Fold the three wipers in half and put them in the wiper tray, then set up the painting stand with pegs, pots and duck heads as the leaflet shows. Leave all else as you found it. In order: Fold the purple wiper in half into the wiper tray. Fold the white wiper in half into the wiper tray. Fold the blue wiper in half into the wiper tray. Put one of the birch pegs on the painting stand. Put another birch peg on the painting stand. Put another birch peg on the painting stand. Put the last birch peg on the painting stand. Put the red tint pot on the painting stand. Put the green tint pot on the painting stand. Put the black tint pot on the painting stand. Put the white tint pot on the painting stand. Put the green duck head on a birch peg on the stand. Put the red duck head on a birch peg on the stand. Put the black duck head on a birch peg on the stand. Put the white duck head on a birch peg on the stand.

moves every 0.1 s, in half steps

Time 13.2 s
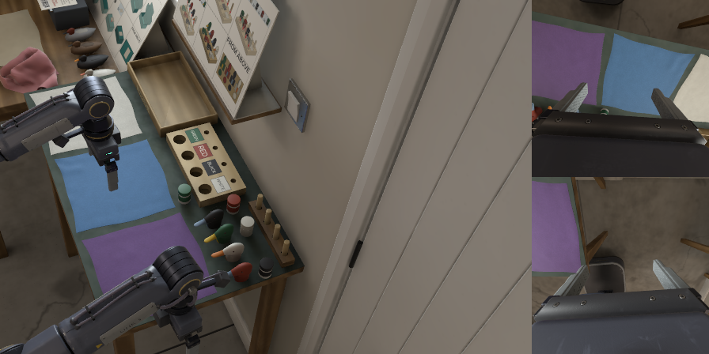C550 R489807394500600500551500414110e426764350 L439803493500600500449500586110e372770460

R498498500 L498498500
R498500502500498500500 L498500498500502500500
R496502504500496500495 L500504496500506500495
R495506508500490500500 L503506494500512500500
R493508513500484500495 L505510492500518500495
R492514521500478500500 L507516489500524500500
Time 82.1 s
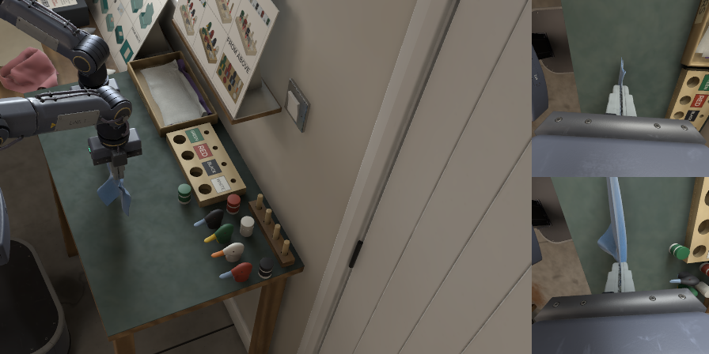C550 R446810495500600501592500538002e397717444 L429810535501600500592500539002e360726561

hold
hold
hold
hold
hold
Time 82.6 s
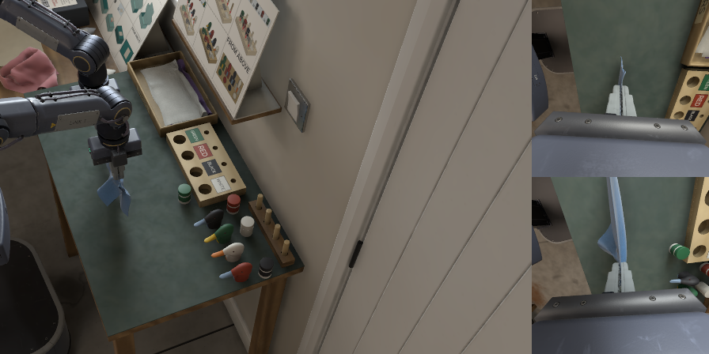C550 R446810495500600501592500538002e397717444 L429810535501600500592500539002e360726561

hold
hold
hold
hold
hold
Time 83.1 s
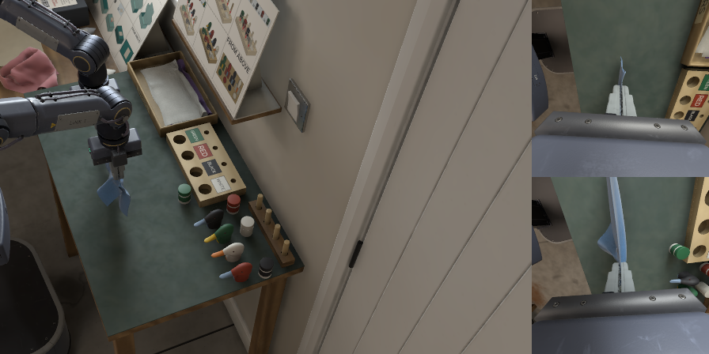C550 R446810495500600501592500538002e397717444 L429810535501600500592500539002e360726561

hold
hold
hold
hold
hold
hold
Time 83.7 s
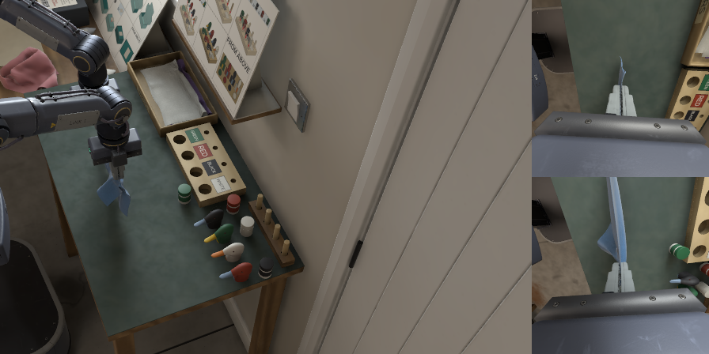C550 R446810495500600501592500538002e397717444 L429810535501600500592500539002e360726561

R495498508 L495498510
R494498519 L494496519
R490496537 L490494537500498500500
R486494553498498500500 L484494553
R483492569 L479494566502498500500
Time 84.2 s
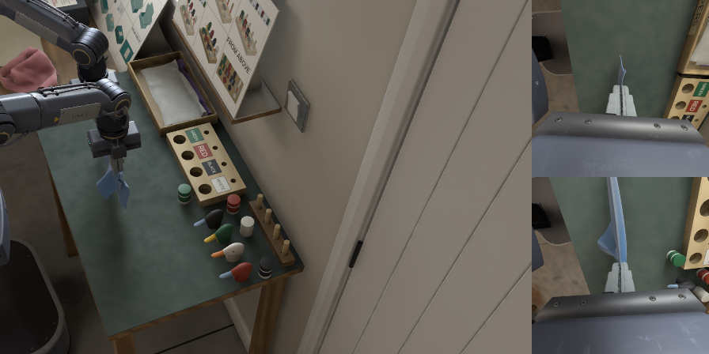C550 R445810502500600500592500539002e399718447 L428810542500600500592500539002e357725565

R482492576500496500500 L478492574502498500500
R481492578 L480490576500498500500
R481492580500498498500 L479490578500496500500
R483492581500498498500 L479492578
R485492579 L481494578502498500500
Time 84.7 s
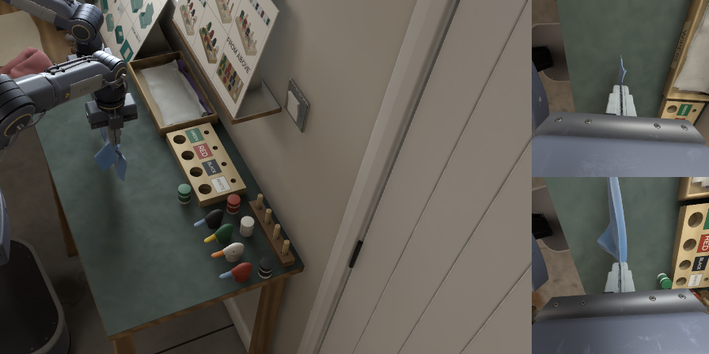C550 R441808523501600500591500541002e405720460 L423808562501600500591499542002e349724572

R490494577500498498500 L488494577
R493494580502498498500 L491494580502498498500
R499496580502498496500 L497494580502498496500
R503498581503500494500 L501496581503500494500
R508500579503500494500 L506498579503500494500
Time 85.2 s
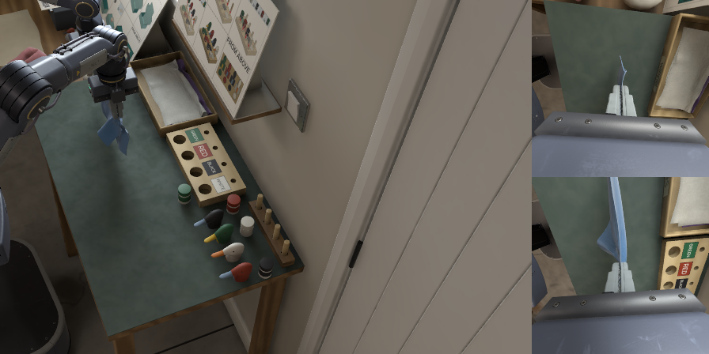C550 R440807544503600500591497542002e409725475 L422807583503600502591497542002e345725579

R510500577505500494500 L510498577503500494500
R514500574505500492500 L514500574505500492500
R519500570505500490500 L519502570505500492500
R528502561505500489500 L527502563505500490500
R537506552505498489500 L535506552505500489500
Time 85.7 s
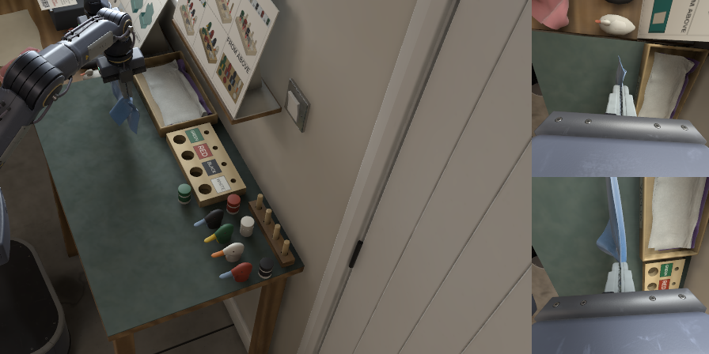C550 R444808564510599504590490542002e411732490 L426807602509600504590490542002e347729584

R546510541507500487500 L544508541508500485500
R547512533508500485500 L547512533508500483500
R549514527510500481500 L549512527510500481500
R548516523510500479500 L548516523510500481500
R544520519510500479500 L546518519510500481500
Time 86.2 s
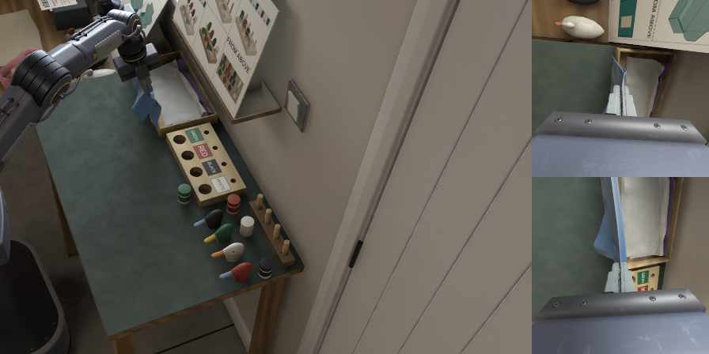C550 R457812573523597511588474541002e412737496 L439811612523597511588474541002e351733586

R542522519510500479500 L542522519510498479500
R540522516508500481500 L538522518508500479500
R538522516508500481500 L538524516508500481500
R536522516508500483500 L538522516508500485500
R536522516508500485500 L538522516508500485500
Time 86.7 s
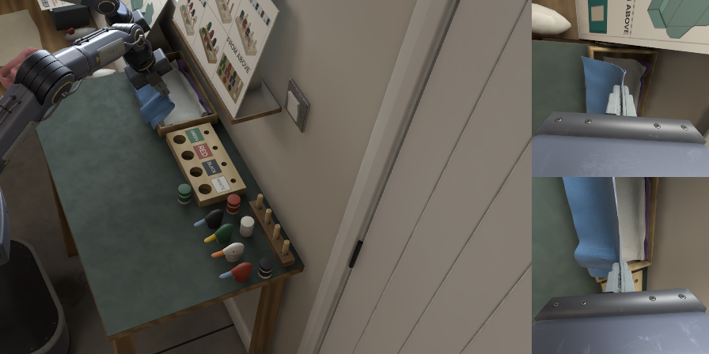C550 R468818578539590518582457538002e413740500 L450817617539590518582457538002e356737588

R538524516507500487500 L536522516507500487500
R538524516505500489500 L534524516507500489500
R537524514505500489500 L534524516505500489500
R533524514505500490500 L534526516505500490500
R531526513505500492500 L531526515505500490500
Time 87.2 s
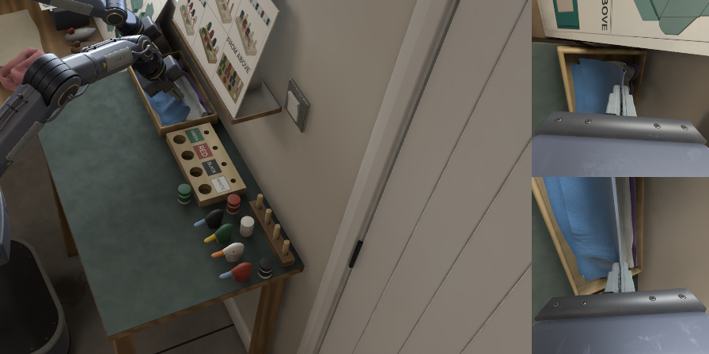C550 R478825582548585522577447536002e414747505 L459824621547585523577447536002e362743589

R531530511503500492500 L529528513503500492500
R531532511503500492500 L529530513503500494500
R527532511503500494500 L529532511502500496500
R523530509 L523530511502500496500
R519524506 L517524508
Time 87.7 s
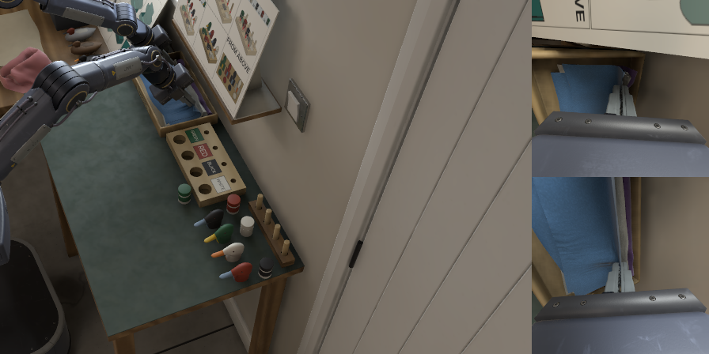C550 R485833586552582524574443535002e417755509 L467833625551582524575443535002e368751590

R514516503 L511514505
R508510501 L508508503
hold
L500500500
hold
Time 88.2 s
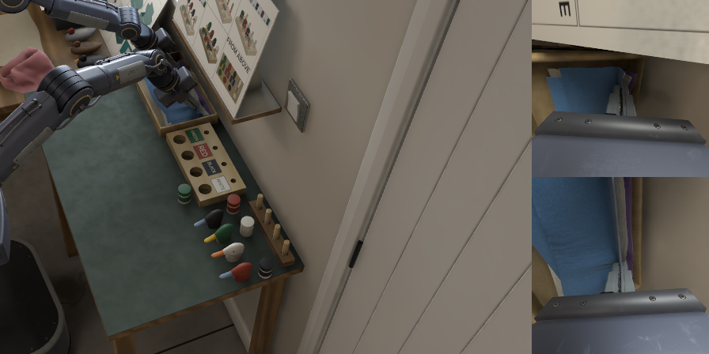C550 R487836587552582524574443535002e419759510 L469835626552582524574443535002e370755591

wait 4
L498496496
hold
hold
hold
R500496500500500498510 L500496500500500500510
R500494500502500498506 L500494500500500498506
